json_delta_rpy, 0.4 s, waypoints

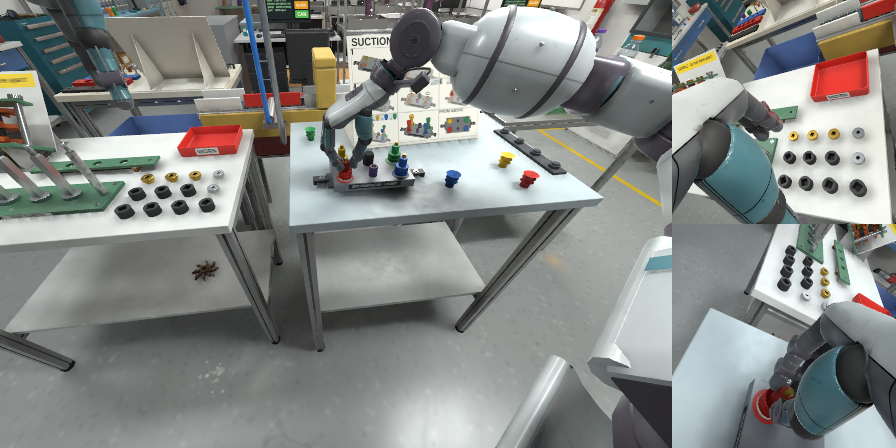R 621 -386 76, -2 -2 -100, 67 74 -2, 8, tips 20 44 153, 33 73 154, 9 72 153. L 767 -45 265, 0 0 -100, -100 0 0, 119, tips 22 14 152, 30 -130 154, 6 -130 154. Base. Camera 239 -51 377, 55 -44 -71, -62 -78 0

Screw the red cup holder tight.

{"right": {"position": {"x": -0.1, "y": 2.8, "z": -1.1}, "rotation": {"roll": 0.8, "pitch": -1.0, "yaw": -38.6}, "grip": 0.00, "thumb": {"thumb_x": 4.1, "thumb_y": 19.9, "thumb_z": -7.0}, "index": {"index_x": -1.6, "index_y": -7.3, "index_z": -2.3}, "middle": {"middle_x": -0.3, "middle_y": -7.1, "middle_z": -3.1}}, "left": {"position": {"x": 0.7, "y": 0.4, "z": -0.5}}}
